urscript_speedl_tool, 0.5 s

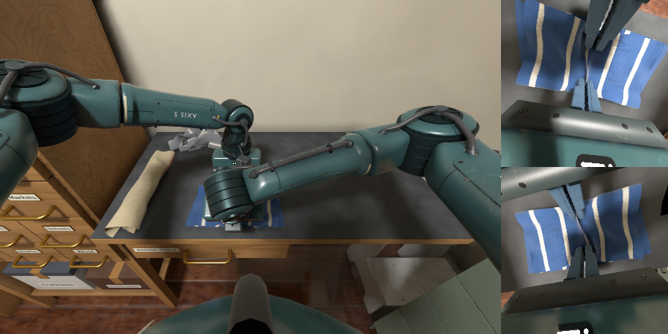R -33 412 285, 0 89 45, 100 0 1, 5. L -33 414 360, -1 99 -14, -100 0 1, 3. Base. Head 0 42. Camera 1289, 0 67 74, 100 0 0

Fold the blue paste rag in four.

speedl(in_tool([0.002, -0.001, -0.004, 0.00, 0.02, 0.00]), a=5) # right
rq_move(241) # right
speedl(in_tool([0.001, 0.000, -0.004, 0.00, 0.00, 0.00]), a=5) # left
rq_move(241) # left
set_base([0.000, 0.000, 0.000])
set_head([0.00, 0.00])
